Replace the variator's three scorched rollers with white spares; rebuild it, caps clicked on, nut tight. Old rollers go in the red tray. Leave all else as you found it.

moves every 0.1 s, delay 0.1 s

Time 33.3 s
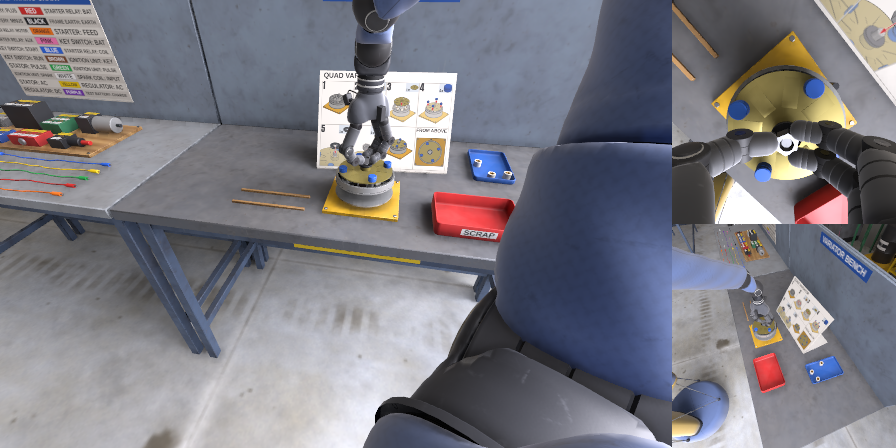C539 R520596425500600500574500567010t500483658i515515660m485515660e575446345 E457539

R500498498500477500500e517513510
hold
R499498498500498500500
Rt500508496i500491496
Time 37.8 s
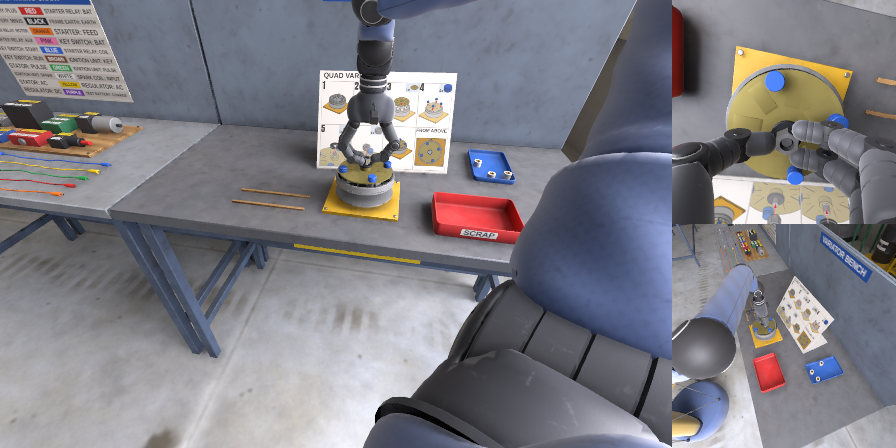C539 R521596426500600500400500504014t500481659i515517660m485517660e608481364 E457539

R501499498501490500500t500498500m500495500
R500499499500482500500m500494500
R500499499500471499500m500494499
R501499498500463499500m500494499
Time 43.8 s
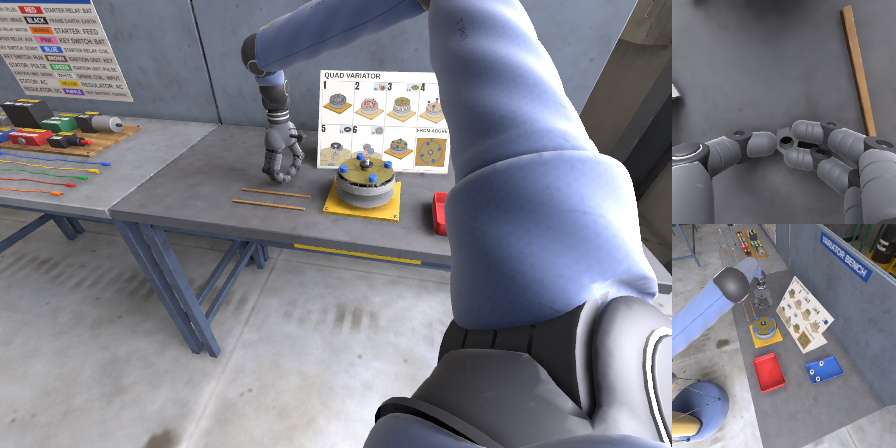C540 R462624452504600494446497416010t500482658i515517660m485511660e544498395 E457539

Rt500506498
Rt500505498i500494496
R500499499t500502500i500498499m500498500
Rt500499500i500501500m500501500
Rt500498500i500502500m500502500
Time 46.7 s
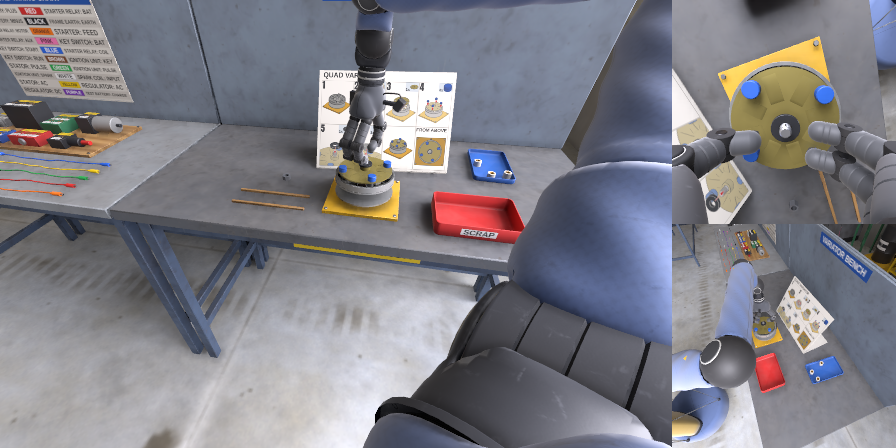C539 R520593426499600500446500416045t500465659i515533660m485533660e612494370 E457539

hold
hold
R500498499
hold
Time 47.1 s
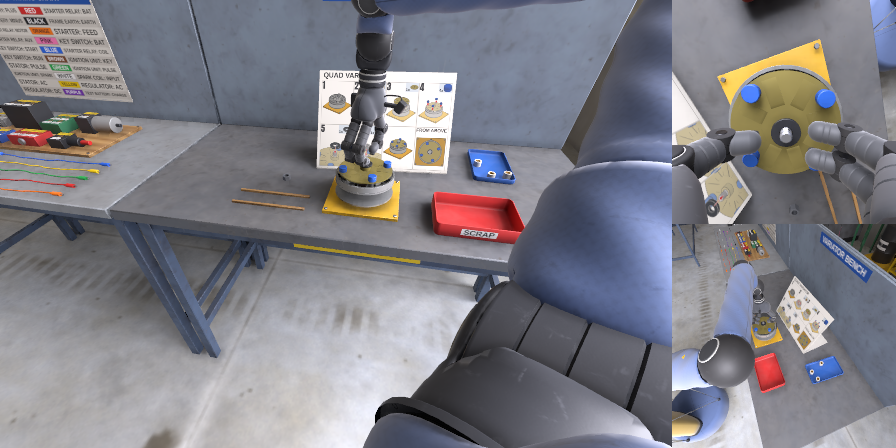C539 R520594426500600500446500416045t500465659i515533660m485533660e613494370 E457539

R499498499
hold
hold
R500506499e499497499
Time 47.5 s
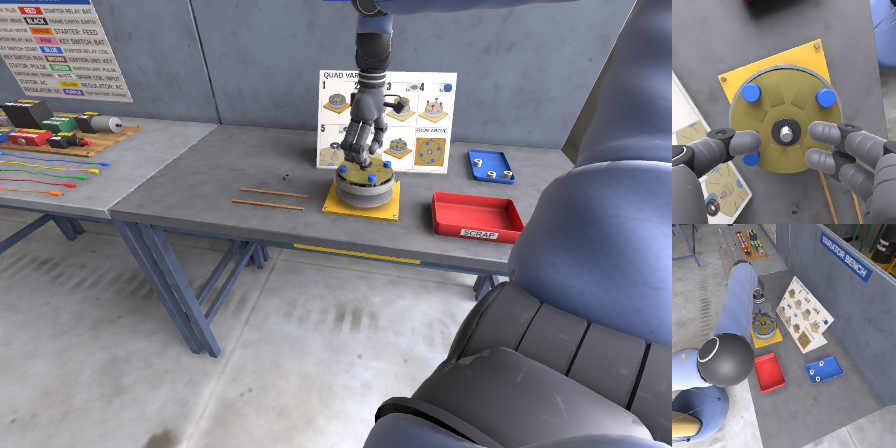C539 R520594426500600500446500416045t500465659i515533660m485533660e612494370 E457539

R499513498501501500500e497492497
R499513498e497493498
R500510498e498496499
R501505498
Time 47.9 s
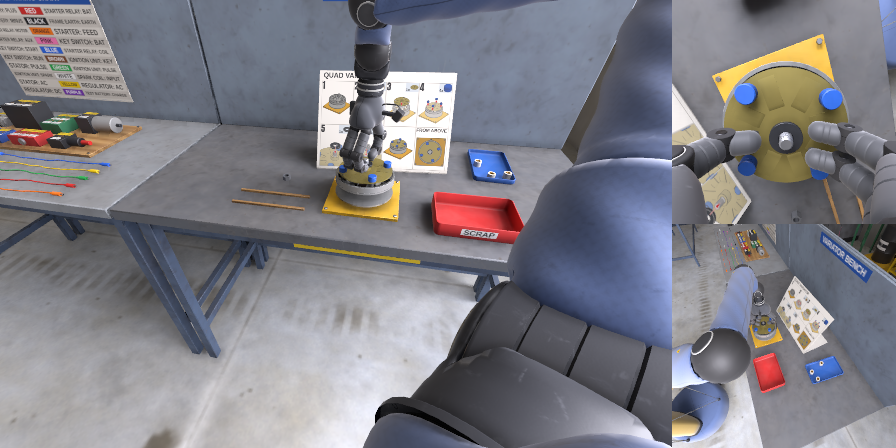C539 R520599426500600500445500416045t500465659i515533660m485533660e611490369 E457539

hold
hold
hold
hold
R500499498
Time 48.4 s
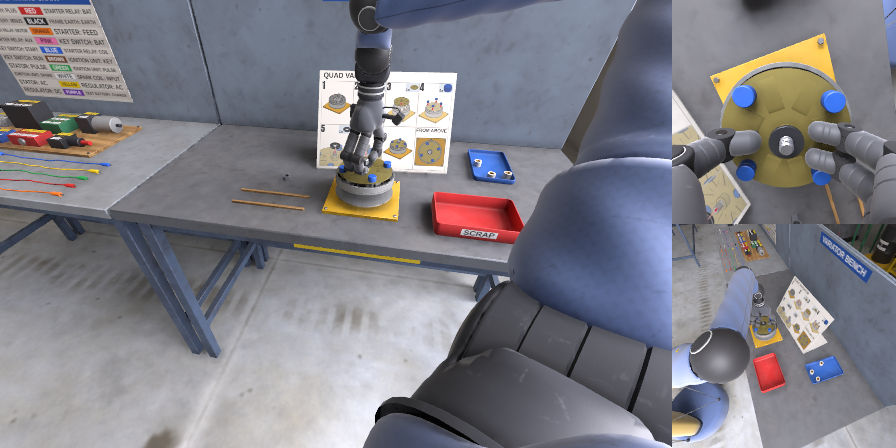C539 R520600426500600500446500416045t500465659i515533660m485533660e611490369 E457539

hold
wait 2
Rt500503500i500495500m500496501
hold
Ri500495500m500495500
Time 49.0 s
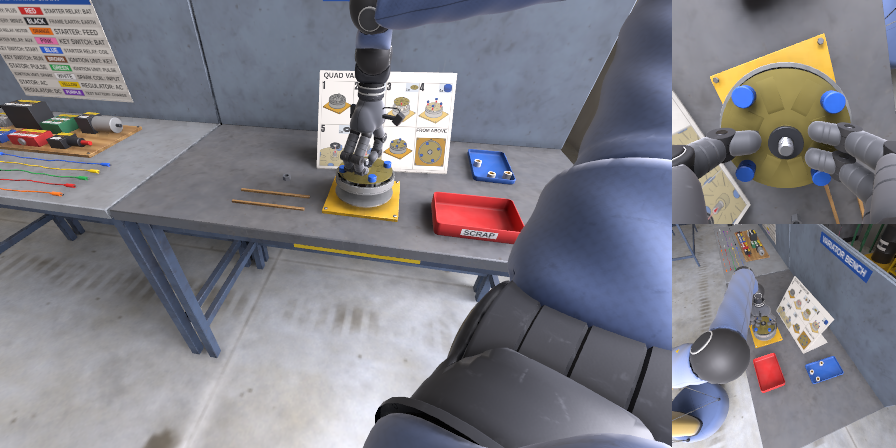C539 R520600426500600500446500416044t500466659i515532660m485533660e611490369 E457539

Rt500506500i500495500m500495500
Ri500495500m500495500
Ri500495500m500495500
Rt500503500i500495500m500495500
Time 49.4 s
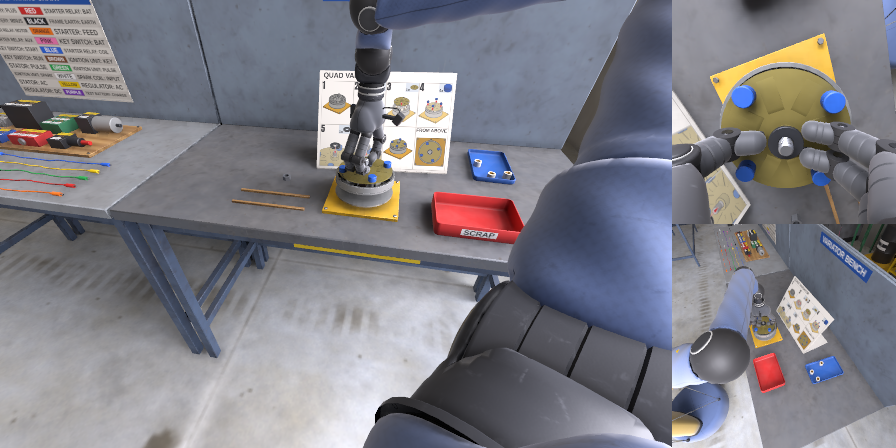C539 R520600426500600500446500416032t500472659i515526660m485527660e611490369 E457539

Rt500503500i500495500m500495500
Rt500500499i500500499m500495500
Ri500499499m500499499
Rt500503498i500497498m500498498
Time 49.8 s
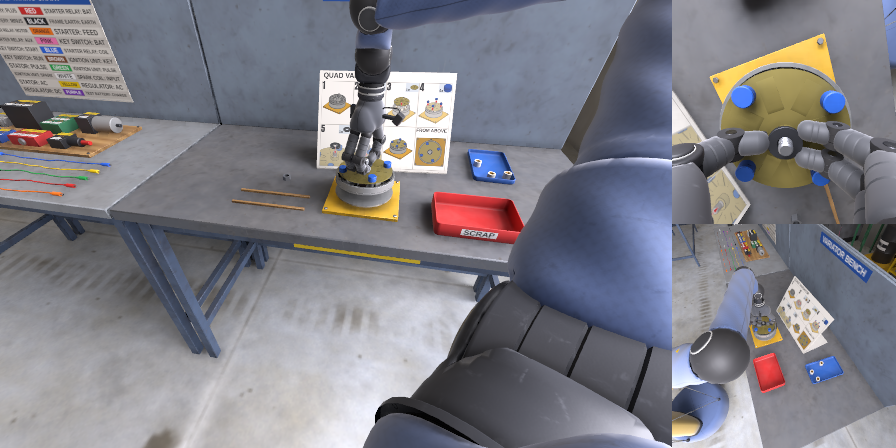C539 R520600426500600500446500416027t500473659i515523660m485522661e611490369 E457539

Rt500505498i500495498m500497498
R500496499e499498500
R500492499i500495499m500496499e497491496
R499488498t500504499e495487494
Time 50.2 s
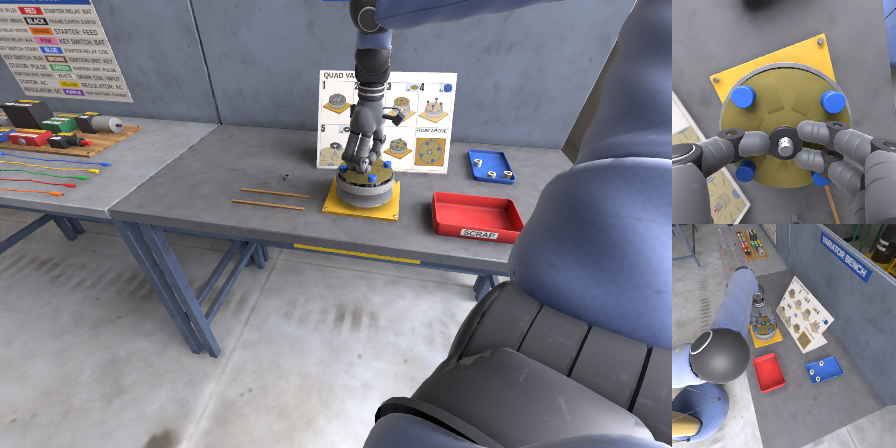C540 R520600426500600500446500416025t500475658i515522660m485522660e610489368 E457539

R499487498t500505498i500494498m500495498e495487494
R500487499t500504498i500495498e495486493
R500487499e495486493
R500489498e496490495
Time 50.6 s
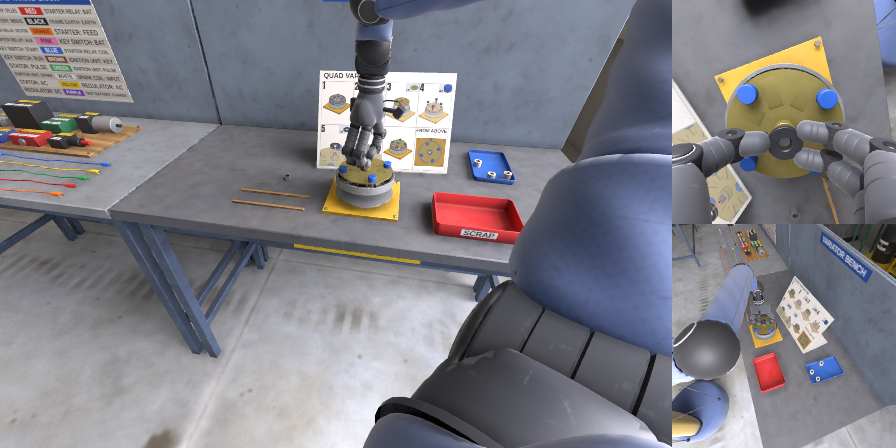C539 R520596426500600500445500416024t500475658i515522660m485521660e608482365 E457539

Rm500496499e498497498
hold
hold
hold
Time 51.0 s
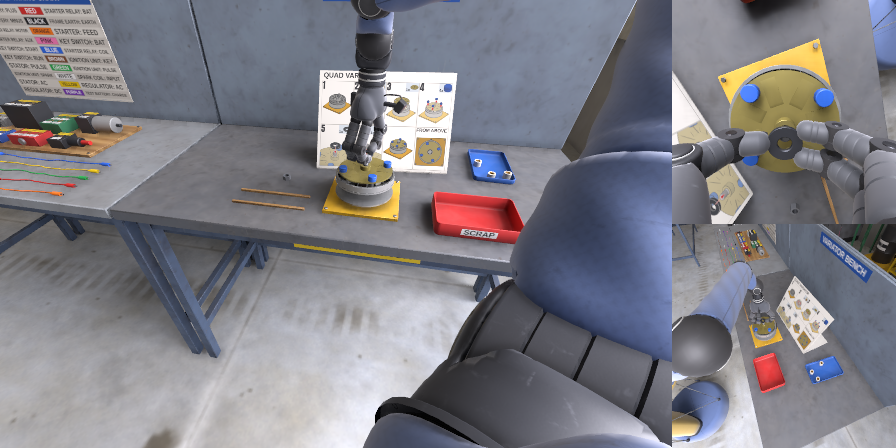C539 R520593426500600500445500416024t500475658i515522660m485521660e607479363 E457539

R492490502
R482484506
R469493512
R457505518
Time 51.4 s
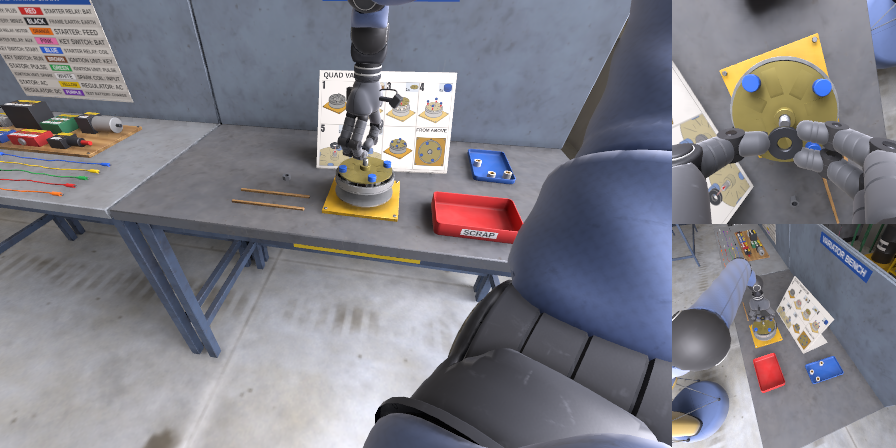C539 R516590428500600500445500416024t500475658i515521660m485521660e603476364 E457539

R452512521i500495498m500496498
R450514521t500505498i500494498m500495498
R449515521500499501500t500506498
R447516522
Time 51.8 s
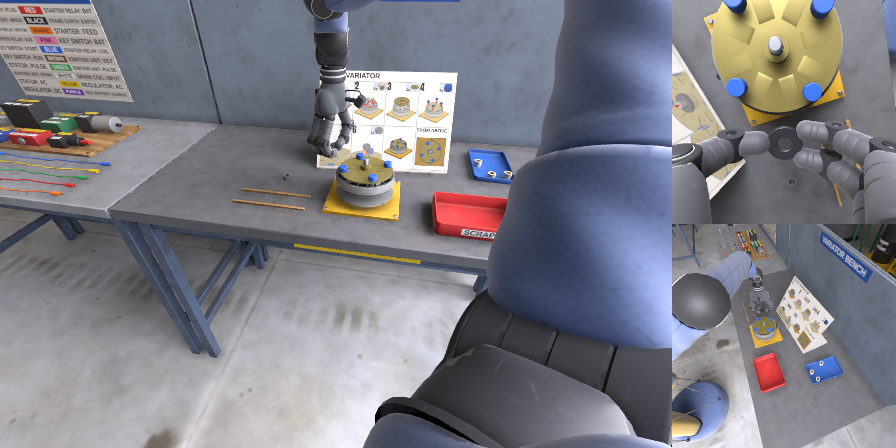C540 R493595438501600499446500416024t500475658i515521660m485521660e575474375 E457539

R447519522t500507497i500493497m500494497
R451522520
R457526518e461527525
R466530514e473535527
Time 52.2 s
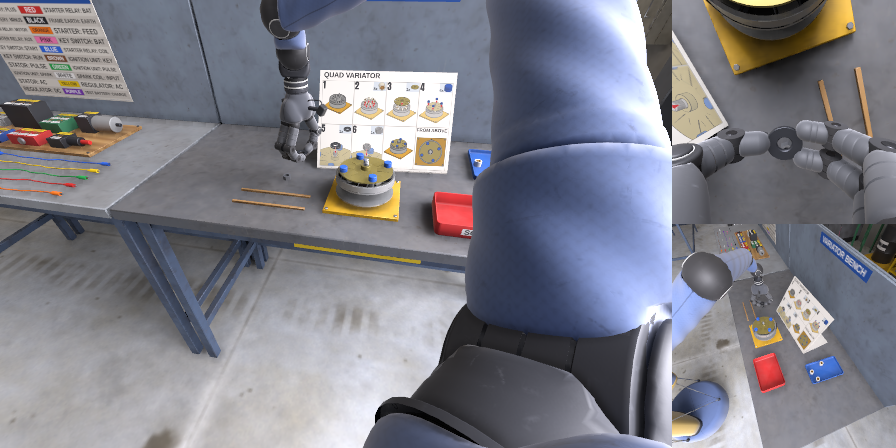C540 R474604446501600499446500416023t500475658i515521660m485520660e556477382 E457539

R477533510e481531522
R487532505e487524515
R494525501e493519511
R499515500
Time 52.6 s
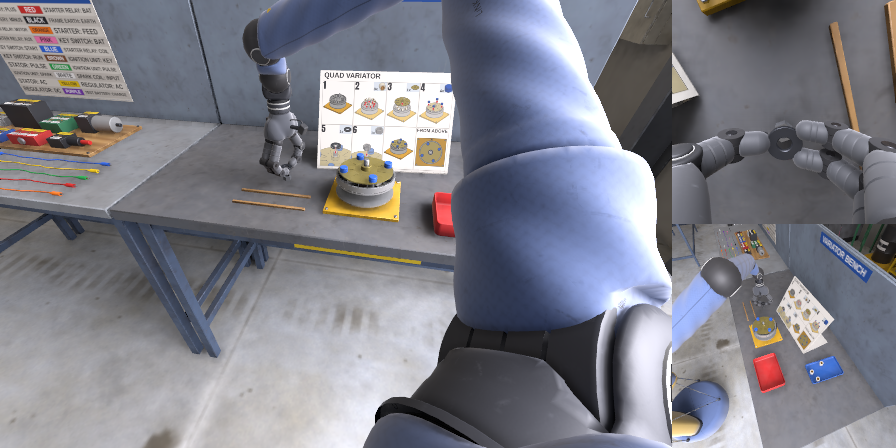C540 R462618451501600499446500416023t500475658i515521660m485520659e545489389 E457539

R501507499
Rt500505499i500495498m500496499
hold
hold
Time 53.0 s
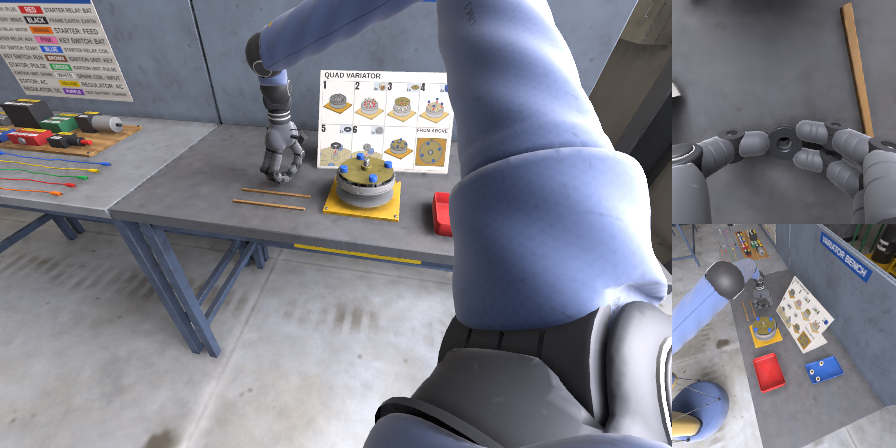C540 R462623451500600500446500416024t500475658i515521660m485520660e545491391 E457539

Rt500503499i500497499m500498499
Rt500500499i500499500m500500499
Rt500499499i500501500m500501500
Rt500497500i500503500m500503500
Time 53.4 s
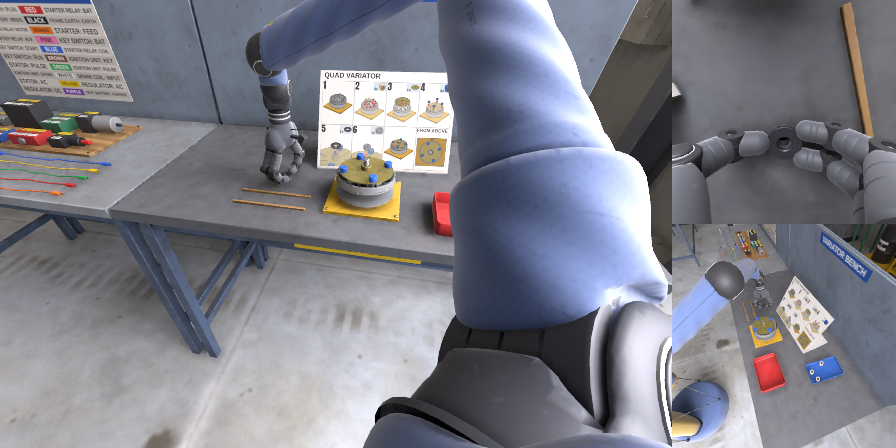C540 R462623451500600500446500416025t500474659i515521660m485521660e546491391 E457539

Rt500497500i500504500m500504500
R500497498t500497500
Rt500499500i500503500m500503500
R500496498t500501500m500502500
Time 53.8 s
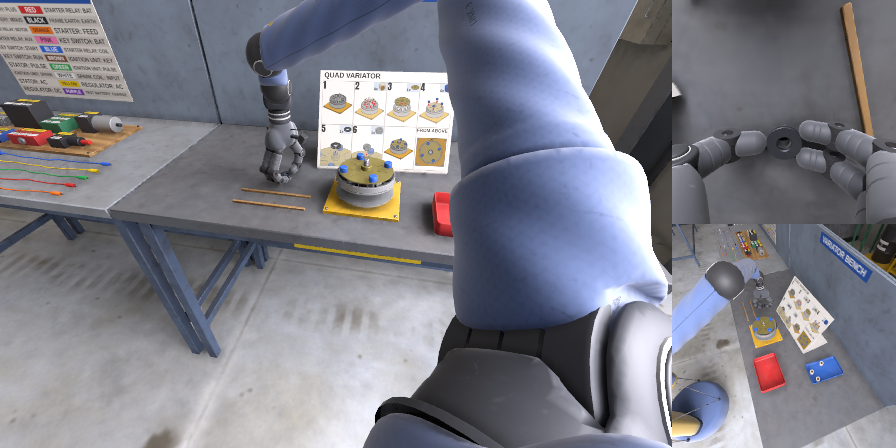C540 R462623451500600500446500416032t500471659i515525660m485525660e546491391 E457539

R503488497
R508479494m500501500
R522472484
R536468475
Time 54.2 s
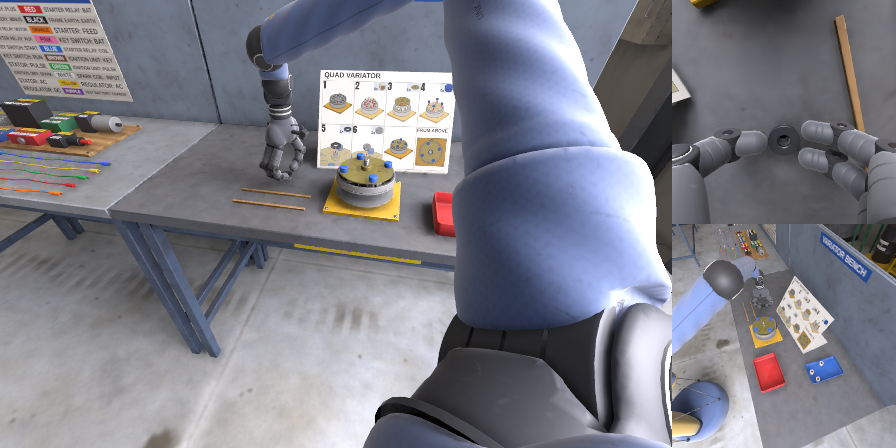C540 R464619450500600500446500416033t500471658i515526660m485526660e548489389 E457539

R544468470
R546469468
R546469468e553494481
R546470469e552498481
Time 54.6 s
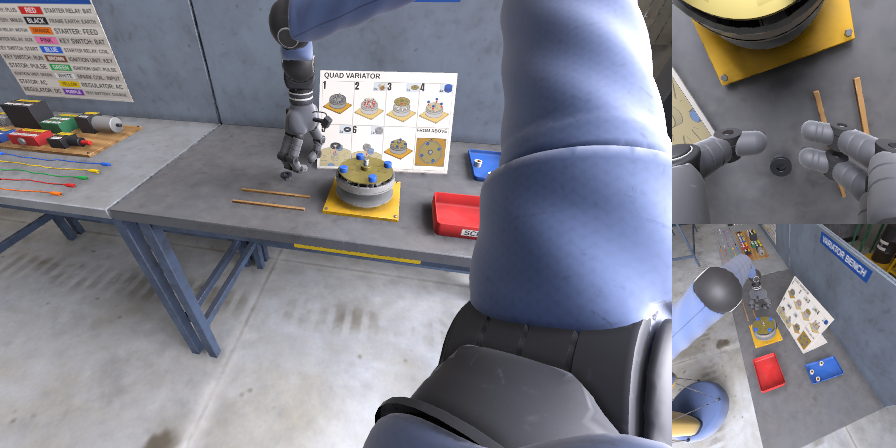C540 R481606439499600501446500416033t500471658i515526660m485527660e571482382 E457539

R545473469
R543476470
R530491478e527497484
R518506486e509492489
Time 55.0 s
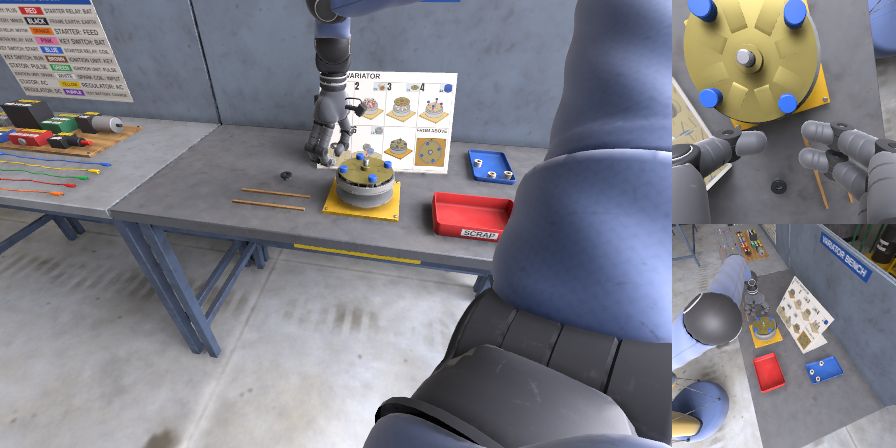C539 R500594426499600501446500416033t500471658i515526660m485527660e595481372 E457539

R507507493e500494496
R502502497e499499500
hold
hold
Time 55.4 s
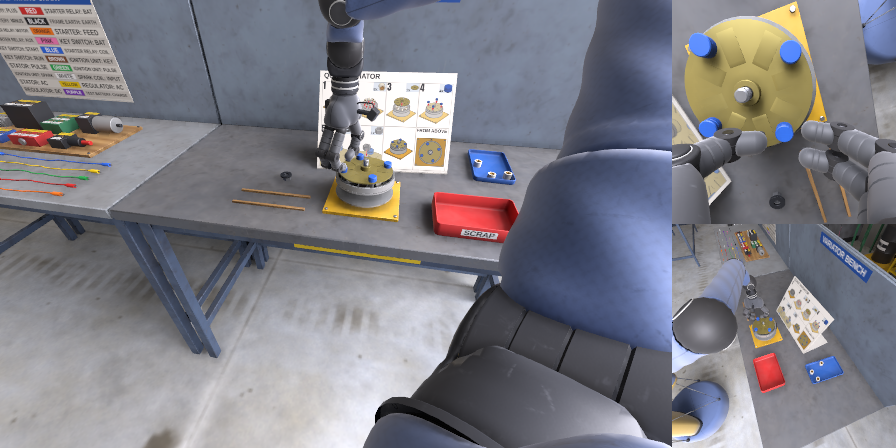C539 R505596423500600500446500416033t500471658i515526660m485527660e597479369 E457539

hold
hold
R500503499
R501508499
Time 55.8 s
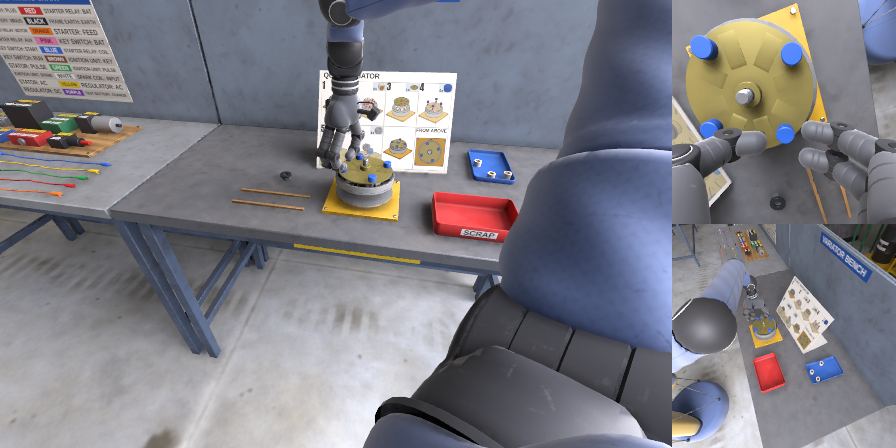C539 R505596423500600500446500416033t500471658i515526660m485527660e597479369 E457539

R501510499
R501509499501501500500
R500505498
R500500498
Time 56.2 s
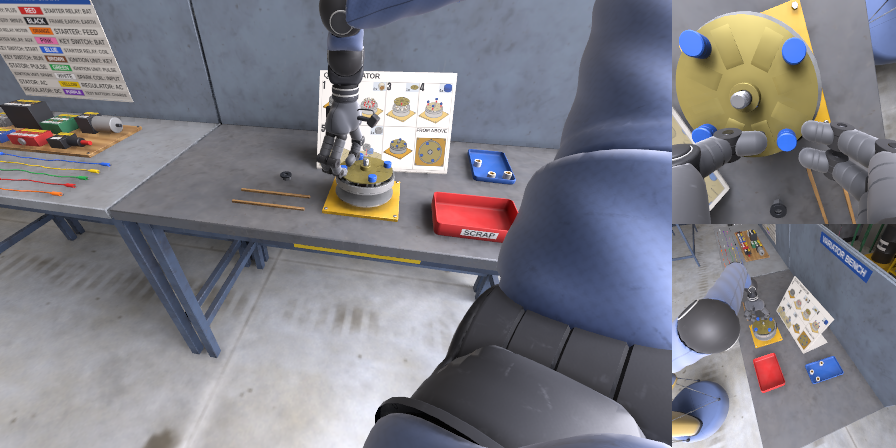C540 R506601423500600500446500416033t500471658i515526660m485527660e597481371 E457539

Ri500501500
hold
Rt500504500i500496500m500496500
Rt500505500m500495500
Rt500505500m500495500
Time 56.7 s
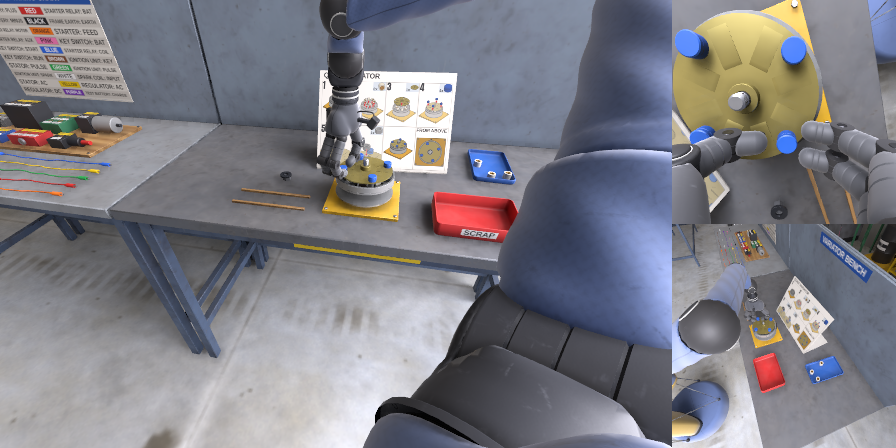C539 R506601423500600500445500416031t500472658i515526660m485526660e597481371 E457539

Rt500503500i500496500m500495500
Rt500503500i500496500m500495500
Ri500496500m500495500
Rt500503500i500496500m500495500
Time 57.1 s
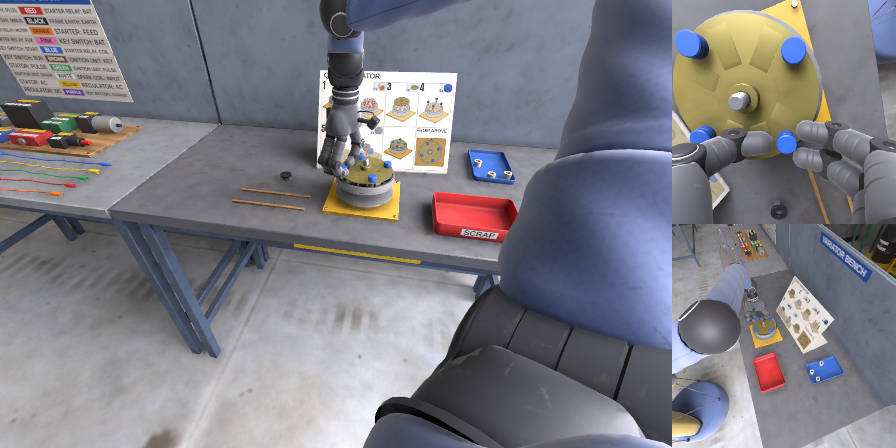C539 R506601423500600500445500416019t500478659i515520660m485519660e597481371 E457539

Rt500504500i500496500m500495500
Ri500496500m500495500
Rt500504500i500496501m500501500
Rt500499500i500496501
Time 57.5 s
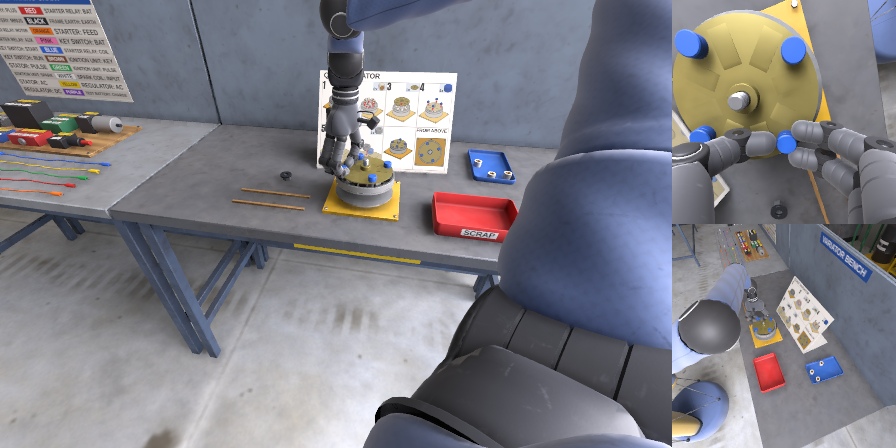C539 R506601423500600500445501416012t500481659i515516660m485515661e597481371 E457539

Rt500502498i500499499m500497498
Rt500507496i500495497m500491496
Rt500512493i500492494m500487494
Rt500509495i500494496m500491496
R500495499t500508496
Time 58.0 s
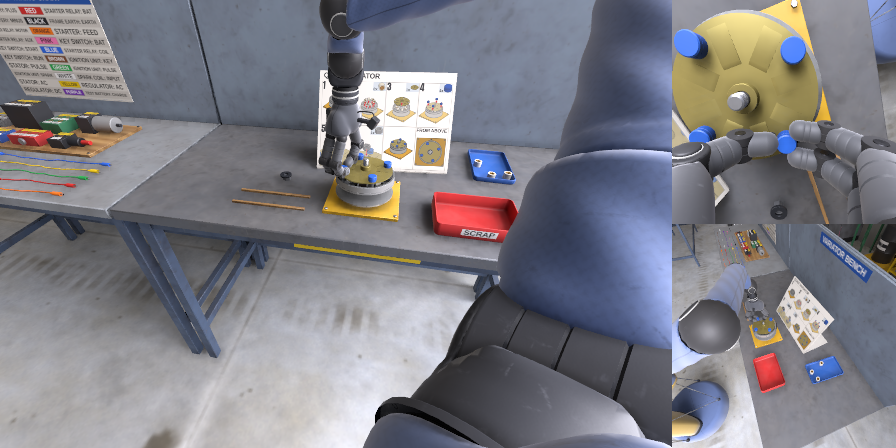C539 R506601423500600500445500416009t500483658i515514659m485515660e597481371 E457539

R500492499
R500490498t500509495i500492496m500490495
R500490498t500509495i500491495m500488494
R500494499t500508496m500489495
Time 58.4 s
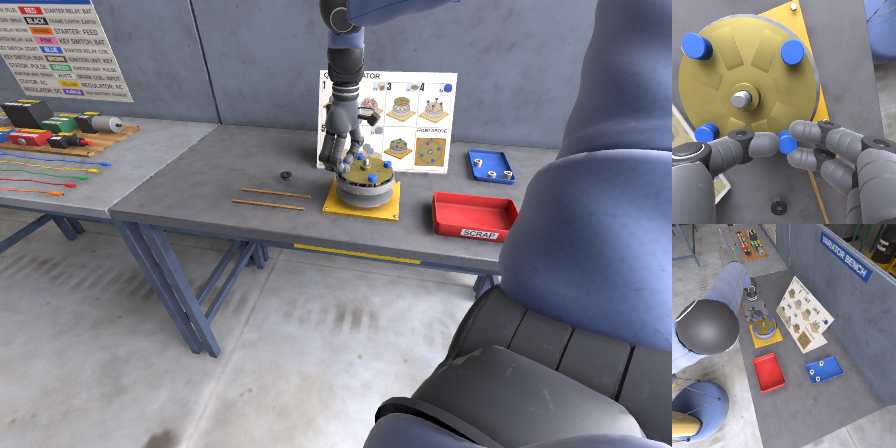C539 R506598423500600500445500416008t500484657i515514659m485515660e598480370 E457539

Rt500506497i500493496m500491495
hold
hold
R499488500i500494497
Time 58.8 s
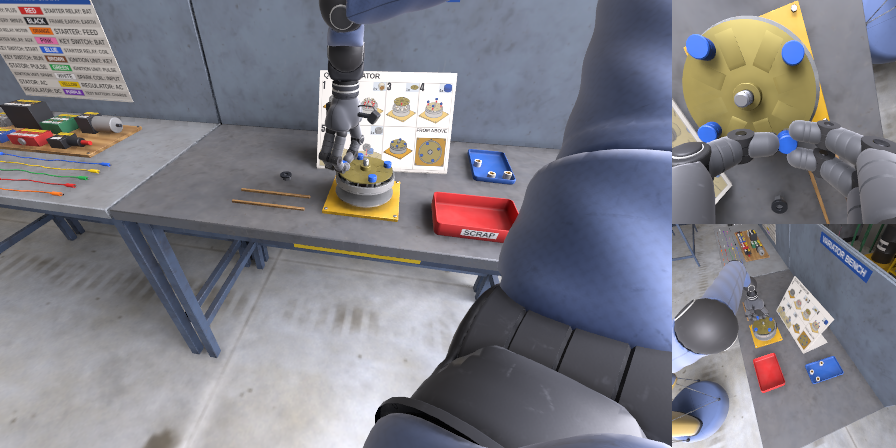C540 R506598423500600500445500416008t500484657i515514659m485514660e597480370 E457539

R495481504499500501500t500505498i500495497m500492496
R483489517498499501500t500504498m500493496
R472504531497500502500
R468517538497500502500t500504499i500496498
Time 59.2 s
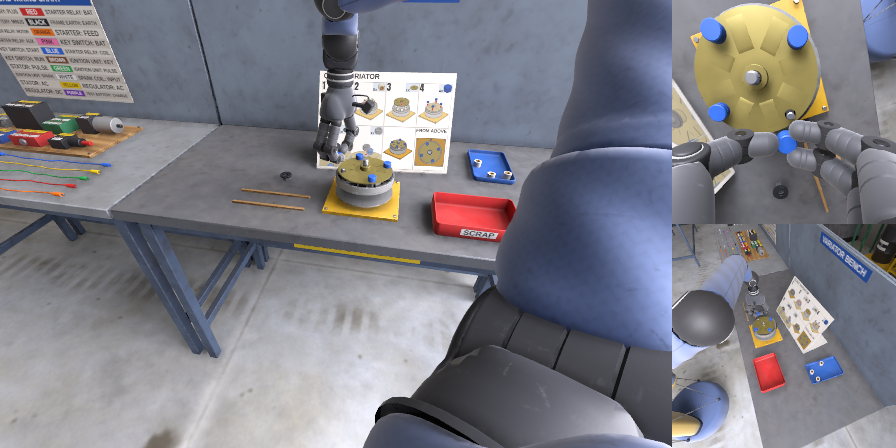C539 R500594429499600498446498416008t500483657i515514659m485514660e593477371 E457539

R470523536497500502500t500505498
R476526529498500502500i500495497
R481530522499500503500t500506497i500494497m500492496
R486532515
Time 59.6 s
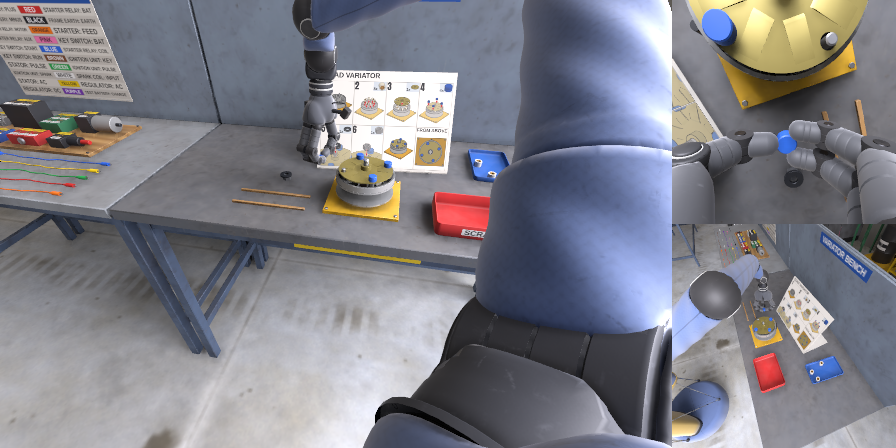C540 R489605443497600493446492416009t500483657i515514659m485514660e575480380 E457539

R490533510
R494530505
R498526502501500501500
R500518500
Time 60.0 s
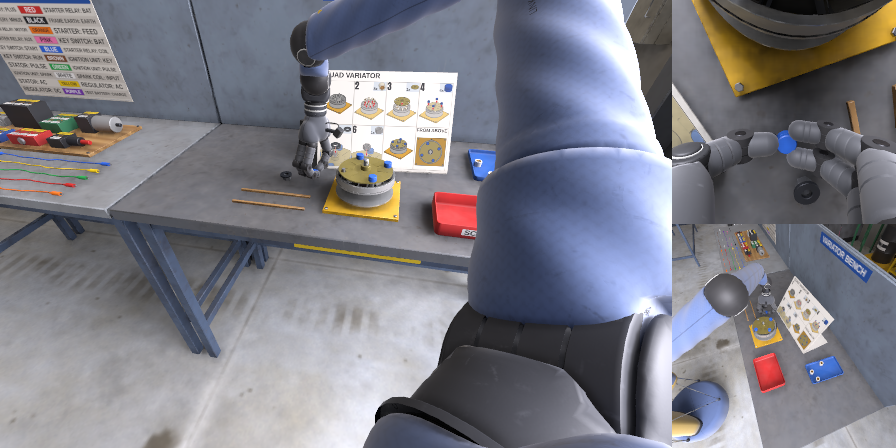C540 R485620447496600492446491416008t500483657i515514659m485514660e568488386 E457539

R501510499
R500503498t500504499i500496498m500493497
Rt500503500i500497498m500494497
R500499498
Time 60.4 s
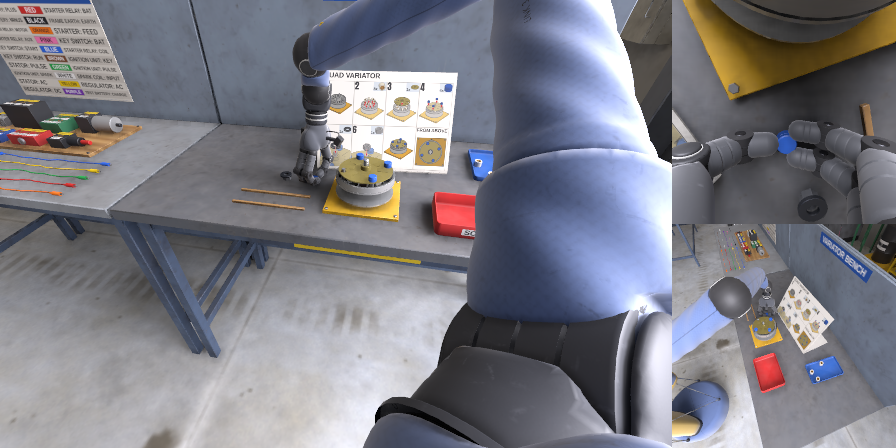C540 R485624448495600493446491416008t500483657i515514659m485514660e568491388 E457539

Rt500503499
Rt500503499m500496498
Rt500501499i500499499m500498499
R500498499t500499500i500501500m500501500
Rt500498500i500502500m500502500
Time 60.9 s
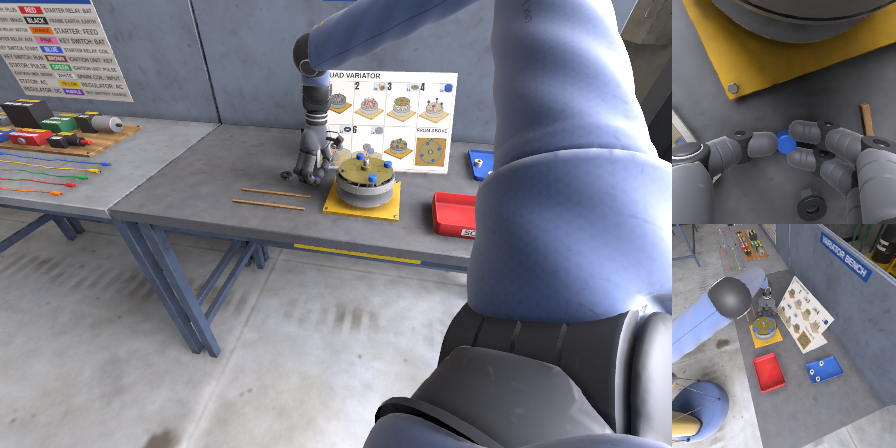C540 R485624448495600493446491416009t500482658i515514659m485514660e568491388 E457539

Rt500497500i500504500m500503500
Rt500496500i500505500m500504500
Rt500494501i500507501m500508500
Rt500497501m500506500
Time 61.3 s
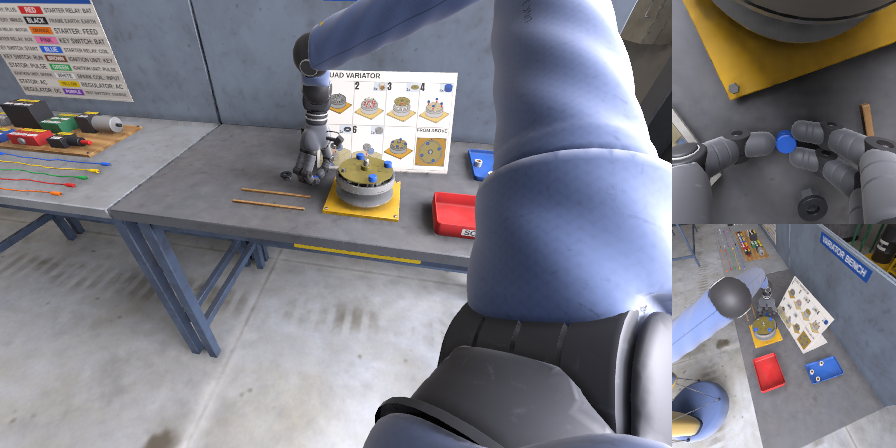C540 R485624448495600493446491416016t500479658i515517659m485517660e568491388 E457539

R500496498
R500488498
R500479498
R503467498
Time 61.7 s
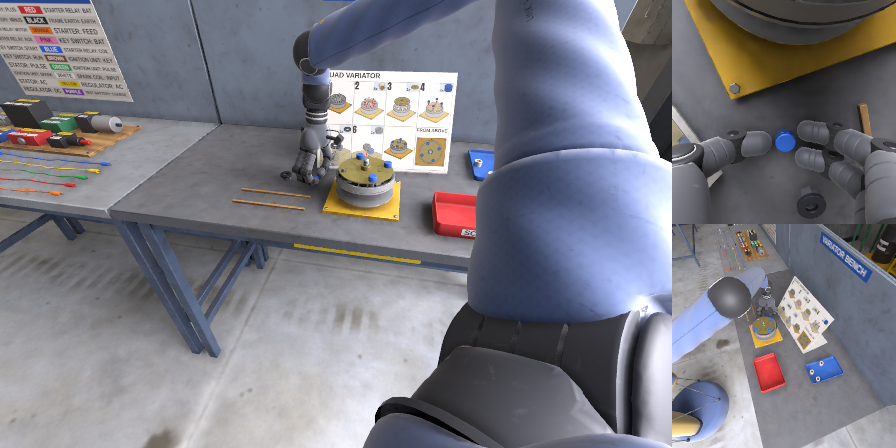C540 R485622448495600493446491416024t500476659i515522660m485523660e568490387 E457539

R508456497m500499500
R516452494501500499500e514483486
R526455492502500498500
R538464490502500498500
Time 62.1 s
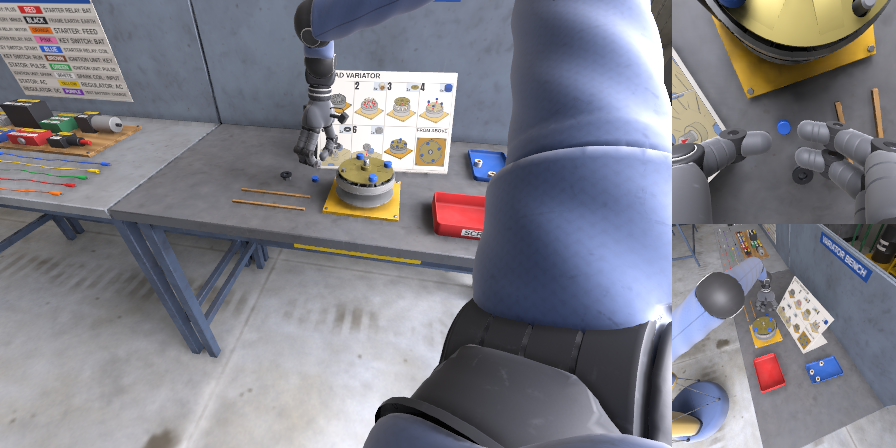C540 R489605447495600494446492416024t500476659i515523660m485523660e574483382 E457539

R547472489502500497500
R551482488503500497500
R548490489503500497500
R534502491502500497500
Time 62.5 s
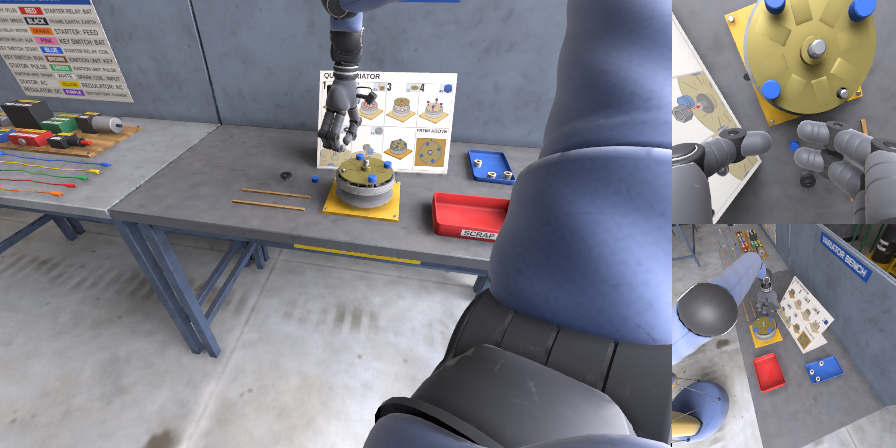C540 R507593443497600498446497416024t500476659i515523660m485522660e591478372 E457539

R518510495
R507509497
hold
hold
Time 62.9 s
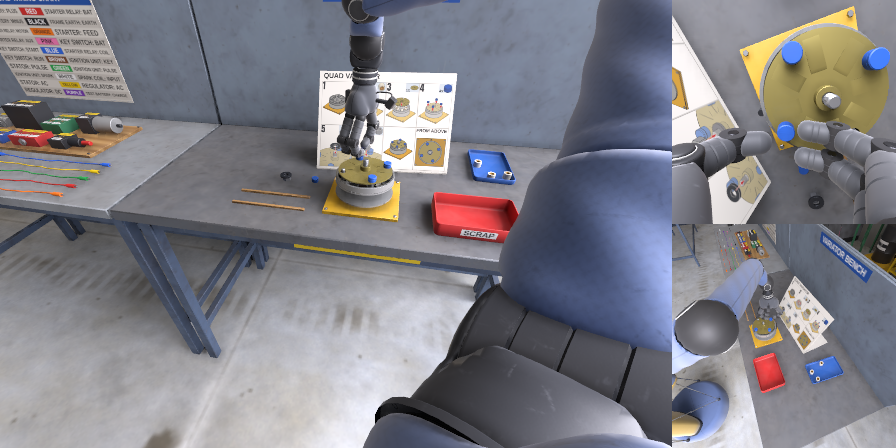C540 R517596441499600500446500416024t500476659i515523660m485522660e598480370 E457539

R501498498
hold
hold
R499504499
